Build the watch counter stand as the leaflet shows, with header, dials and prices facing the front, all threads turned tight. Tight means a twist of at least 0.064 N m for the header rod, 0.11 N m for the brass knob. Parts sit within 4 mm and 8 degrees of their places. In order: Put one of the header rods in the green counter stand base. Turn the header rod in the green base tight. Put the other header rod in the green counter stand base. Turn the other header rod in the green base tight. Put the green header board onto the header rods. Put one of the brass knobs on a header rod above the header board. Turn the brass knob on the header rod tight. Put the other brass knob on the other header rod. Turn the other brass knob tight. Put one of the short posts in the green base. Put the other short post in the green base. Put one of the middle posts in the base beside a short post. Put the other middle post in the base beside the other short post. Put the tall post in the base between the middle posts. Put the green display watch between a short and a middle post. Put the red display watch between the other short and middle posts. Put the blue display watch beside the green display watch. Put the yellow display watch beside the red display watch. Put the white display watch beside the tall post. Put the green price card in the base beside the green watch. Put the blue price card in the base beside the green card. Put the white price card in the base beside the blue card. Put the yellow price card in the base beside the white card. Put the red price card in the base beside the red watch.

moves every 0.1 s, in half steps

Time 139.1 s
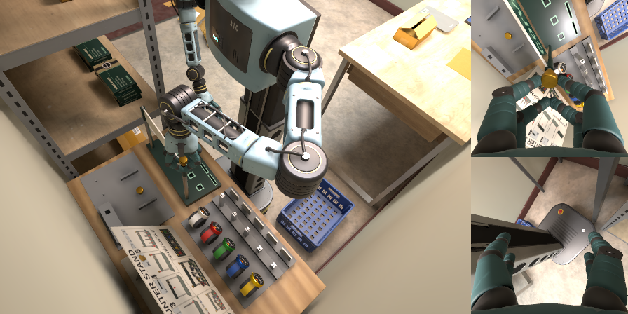C558 R494779474531579447412545516112t519434631i519566631m481566631r481434631e466667537 L480682356501599486599501511018t519517630i519483630m481495627r481506627e544624322

L504486501
hold
L502496500
hold
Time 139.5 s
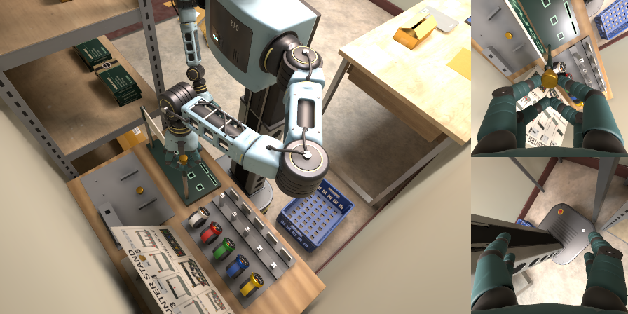C558 R494779474531579447412545516112t519434631i519566631m481566631r481434631e466667537 L480681356501599486599501511018t519517630i519483630m481495627r481506627e544623322

hold
L501500502
L501504502
L500510502502500499500
L500514500
L500518500
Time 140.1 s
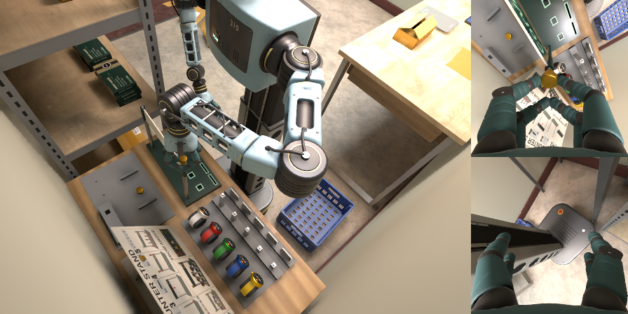C558 R494779474531579447412545516112t519434631i519566631m481566631r481434631e466667537 L480682356501599487599500511018t519517630i519483630m481495627r481506627e544624322

L502518500
L501516502
hold
L501506502
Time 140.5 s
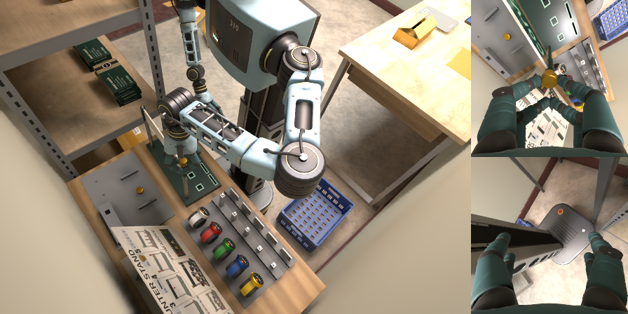C558 R494779474531579447412545516112t519434631i519566631m481566631r481434631e466667537 L480685356502599487599500511018t519517630i519483630m481495627r481506627e543625322

L502502500
hold
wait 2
L502500500500502500500t500485495i500525488m500511494r500489494
L500500502500512498500t500486495i500523489m500509495r500491495
